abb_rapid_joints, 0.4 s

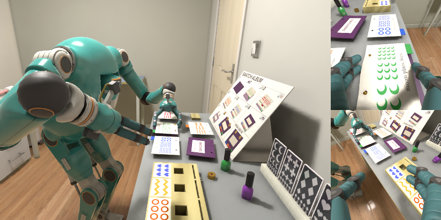R joints 29 62 32 87 -69 102 -150, 451 -421 177, 27 78 -57, 94 -33 -1, 83, tips 0 -51 145, 12 49 147, -12 49 147. L joints 39 32 -20 119 -114 70 -124, 436 6 32, 18 -79 -58, -98 -17 -8, 100, tips 0 61 145, 12 -56 146, -12 -57 146. Torso joints 420. Base. Camera 652 -847 388, -25 92 -31, 96 27 3
T_ROB_R: MoveAbsJ [28.6,62.4,31.8,86.9,-69.4,102.3,-149.8], vmax, fine, tool0;
T_ROB_R: g_MoveTo 82.5;
T_ROB_R: Set_thumb [0.0,-50.5,145.4];
T_ROB_R: Set_index [11.5,49.1,146.9];
T_ROB_R: Set_middle [-11.5,49.1,146.9];
T_ROB_L: MoveAbsJ [39.1,31.9,-20.2,119.1,-114.2,69.9,-123.8], vmax, fine, tool0;
T_ROB_L: g_MoveTo 99.9;
T_ROB_L: Set_thumb [0.0,60.5,145.5];
T_ROB_L: Set_index [11.5,-55.8,146.4];
T_ROB_L: Set_middle [-11.5,-57.1,146.5];
Set_torso [420.0];
Set_base [0.0,0.0,0.0];

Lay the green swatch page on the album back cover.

T_ROB_R: g_MoveTo 82.9;
T_ROB_R: Set_thumb [0.0,-51.0,145.7];
T_ROB_R: Set_index [11.5,49.4,146.8];
T_ROB_R: Set_middle [-11.5,49.4,146.8];
T_ROB_L: MoveAbsJ [38.5,31.6,-20.7,118.5,-114.5,69.1,-124.6], vmax, fine, tool0;
T_ROB_L: g_MoveTo 98.2;
T_ROB_L: Set_thumb [0.0,59.5,145.7];
T_ROB_L: Set_index [11.5,-55.5,146.4];
T_ROB_L: Set_middle [-11.5,-55.2,146.9];
Set_base [-0.1,-0.2,0.0];
